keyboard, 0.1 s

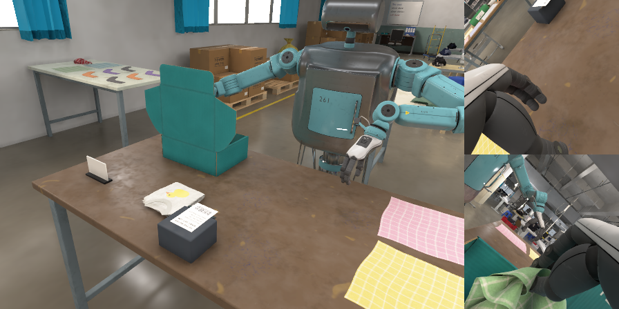R -43 448 1235, 51 79 -35, 65 -62 -45, 0, tips 13 35 125, 22 48 125, 4 50 125. L 402 473 892, 0 100 1, 75 0 66, 60, tips 15 -10 124, 21 -84 125, 4 -84 125. Base. Camera 1395, 1 42 91, 100 -3 0

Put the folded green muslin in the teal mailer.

-
